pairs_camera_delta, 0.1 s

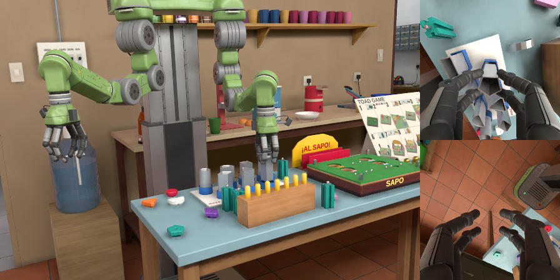R -412 45 1073, 5 98 20, 47 -20 86, 34, tips 19 -25 146, 18 25 146, -18 25 146, -18 -25 146. L 194 65 1267, 5 98 20, 13 19 -97, 22, tips 19 19 146, 18 -19 146, -18 -17 146, -18 17 146. Base. Camera 1236, -5 -98 -20

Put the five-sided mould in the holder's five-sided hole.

R: position x=+0 y=+0 z=+0 thumb thumb_x=+0 thumb_y=+0 thumb_z=+0 index index_x=+0 index_y=+0 index_z=+0 middle middle_x=+0 middle_y=+0 middle_z=+0 ring ring_x=+0 ring_y=+0 ring_z=+0 | L: position x=+1 y=+11 z=+2 rotation rx=-0.1 ry=-0.4 rz=-0.2 grip=-15 thumb thumb_x=+0 thumb_y=-6 thumb_z=-2 index index_x=+0 index_y=+8 index_z=-3 middle middle_x=+0 middle_y=+4 middle_z=-1 ring ring_x=+0 ring_y=-5 ring_z=-1 | base forward=+0 left=+0 turn_left=+0.0
